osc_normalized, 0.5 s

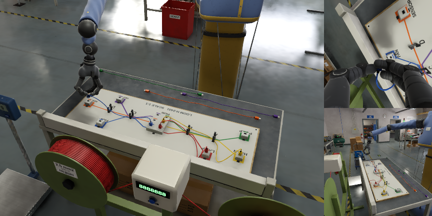R 791 -771 225, 26 -12 -96, -66 70 -27, 0, tips 0 -14 161, 15 0 157, -15 16 162. Base. Camera 1975 -197 1184, -76 -10 -64, -13 99 0

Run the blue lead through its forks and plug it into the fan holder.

[0.139, 0.136, -0.258, 0.386, -0.361, -0.586, 1.00, 0.000, 0.025, -0.019, 0.000, -0.023, -0.015, 0.000, -0.019, -0.019, 0.000, 0.000, 0.000]
